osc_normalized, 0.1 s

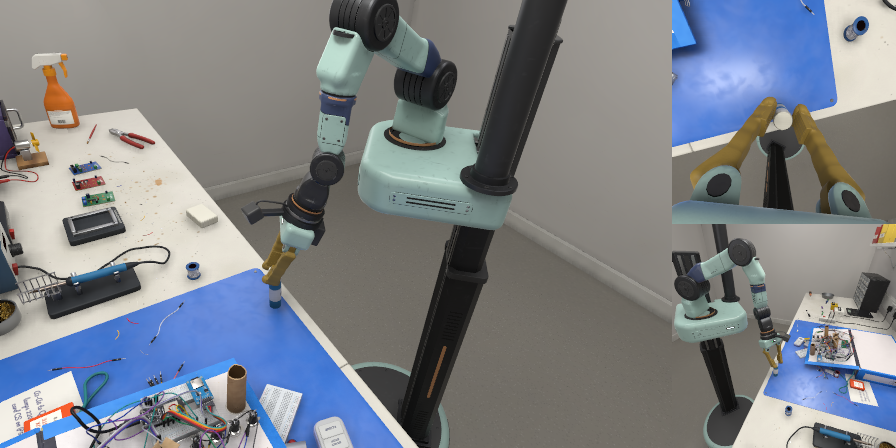R 271 231 84, 36 12 -92, 31 -95 -1, 20. Camera 99 774 581, 10 -82 -57, -98 -17 7

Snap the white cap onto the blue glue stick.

[0.000, 0.003, 0.000, 0.000, 0.000, 0.000, -0.19]
